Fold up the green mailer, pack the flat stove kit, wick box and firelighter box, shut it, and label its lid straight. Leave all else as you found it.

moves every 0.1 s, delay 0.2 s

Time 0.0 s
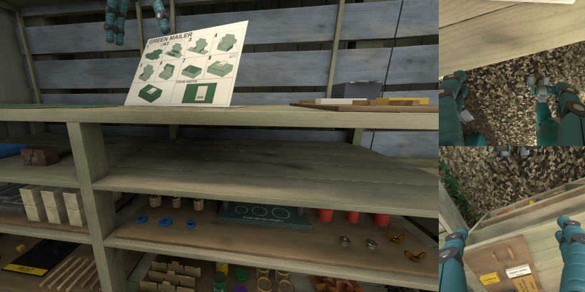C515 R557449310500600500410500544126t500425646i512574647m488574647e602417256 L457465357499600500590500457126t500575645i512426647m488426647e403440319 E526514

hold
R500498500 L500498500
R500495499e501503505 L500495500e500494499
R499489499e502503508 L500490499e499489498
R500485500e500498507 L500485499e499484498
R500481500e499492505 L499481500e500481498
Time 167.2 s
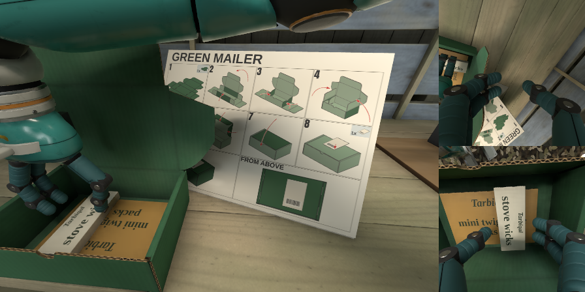C530 R446553301500600501400500508059t500461645i512538646m488538646e520485296 L413499327510590542468462587030t500524646i512477646m488477647e388478237 E480530

R506484499
hold
hold
R500500501
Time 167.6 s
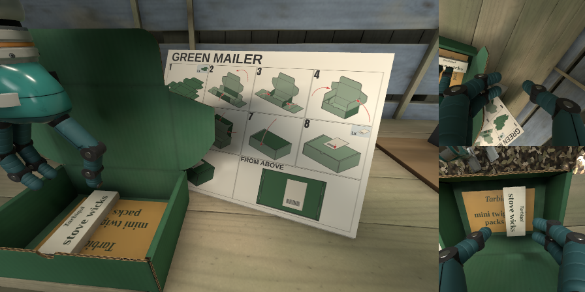C530 R448541300500600501400500508060t500461645i512538646m488538646e523480299 L413499327510590542468462587030t500524646i512477646m488477647e388478237 E480530

hold
hold
R516497498t500492500i500509500m500509500e515496510
R533493495500501500500t500486500i500515500m500515500
R546491494499503500500
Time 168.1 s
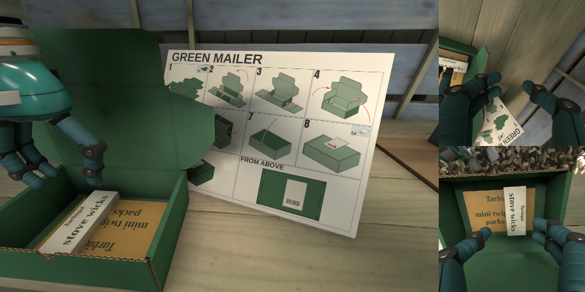C530 R449541300500600500400500508060t500461645i512538646m488538646e523480299 L413499327510590542468462587030t500524646i512477646m488477647e388478237 E480530

R552490493499503499500m500507500
R554490493499503499500t500497500
R554489492499503499500
R555489493499503499500
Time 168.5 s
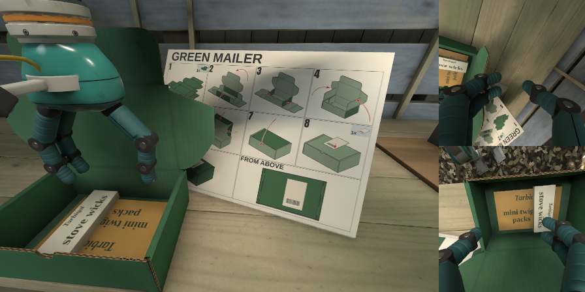C530 R469536298500600500401500511087t500447645i512552646m488552647e540478307 L413499327510590542468462587030t500524646i512477646m488477647e387478237 E480530

R555490493499503499500
R555491494499504499500
R555491496498506499500e554490498
R555492498497507499500
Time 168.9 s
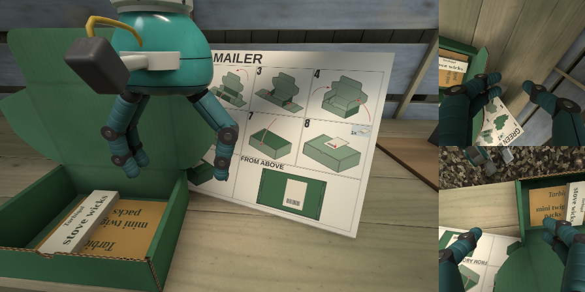C530 R492532295500600500401500516088t500447645i512552646m488552647e562477311 L413499327510590542468462587030t500524646i512477646m488477647e387478237 E480530

R555492501497508499500
R555493502497510498500
R555493503497511498500
R554494503497510499500
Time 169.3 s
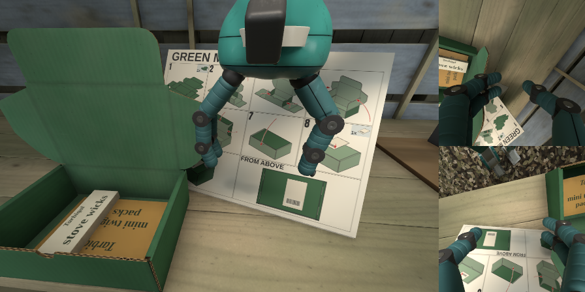C530 R516528294501600497404501527088t500447645i512552646m488552647e586473308 L413499327510590542468463587030t500524646i512477646m488477647e388478237 E480530

R555494503497510499500
R555494503497510498500
R555494503498511498500
R555495502498513499500
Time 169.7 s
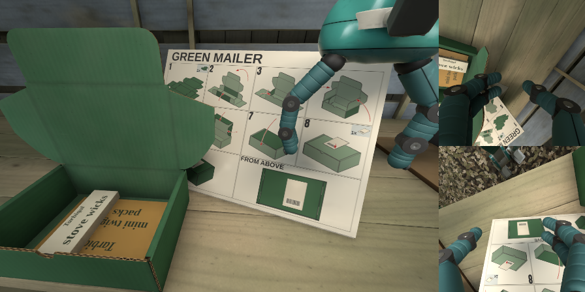C530 R539526295501600493409504541088t500447645i512552646m488552647e610466297 L413499327510590542468462587030t500524646i512477646m488477647e387478237 E480530

R556497501499515499500
R556500501501518499500
R555503500503521499500
R555505499503524498500
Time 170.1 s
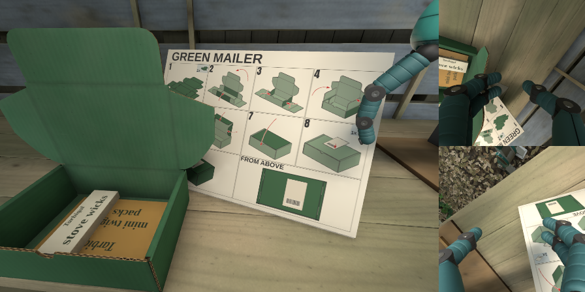C530 R563524296501600491419506559088t500447645i512552646m488552647e629453276 L413499327510590542468462587030t500524646i512477646m488477647e387478237 E480530

R555505498504526498500
R556505498504526499500e500469454
R556506499504525499500e498476460
R555507501504522499500
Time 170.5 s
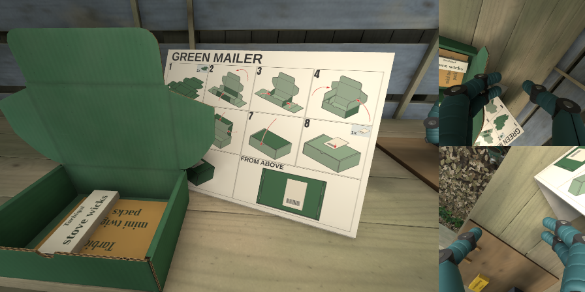C530 R587526295501600496446504584088t500447645i512552646m488552647e635436253 L413499327510590542468463587030t500524646i512477646m488477647e388478237 E480530

R555508503503519499500
R555508506502515499500
R554509508501511499500
R553510510500508499500
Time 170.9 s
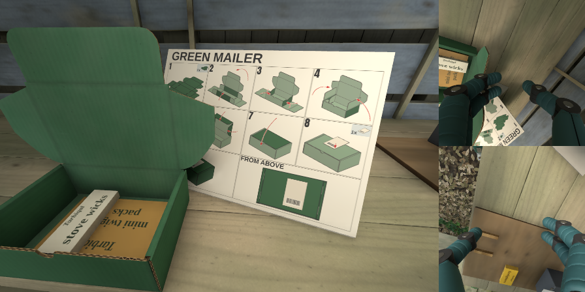C530 R611529296501600500474500597088t500447645i512552646m488552647e633428240 L413499327510590542468462587030t500524646i512477646m488477647e387478238 E480530

R553510512500507499500
R553511512500507500500
R553511511500507500500
R553510511500507499500
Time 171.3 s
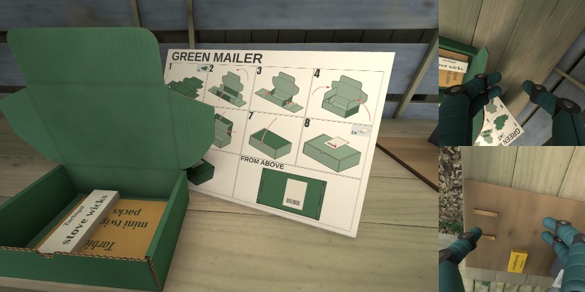C530 R634533300501600500486500599088t500447645i512552646m488552647e634429240 L413499327510590542468462587030t500524646i512477646m488477647e387477238 E480530

R553510512500507499500
R553511512500507500500
R552512512500507500500
R547514511500506499500
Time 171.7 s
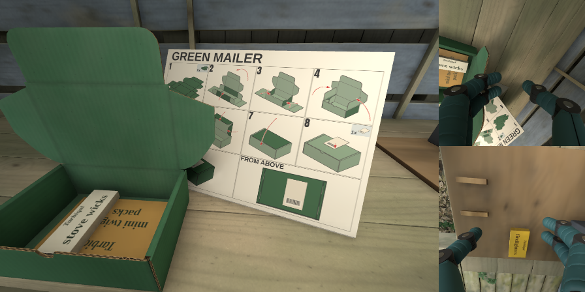C530 R657537305501600500497500600088t500447645i512552646m488552647e636435247 L413499327510590542468462587030t500524646i512477646m488477647e387478238 E480530

R539518509500505499500
R523523505
R509525502501501499500
R502516500
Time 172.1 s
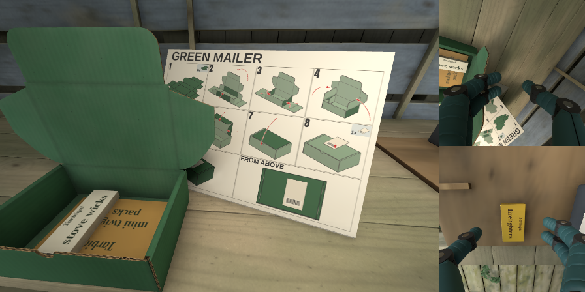C530 R675544309500600499505501600088t500447645i512552646m488552647e637445257 L413499327510590542468462587030t500524646i512477646m488477647e387477238 E480530

R501505499
hold
R500500500
R501502501500501500500t500506500i500495500m500496500
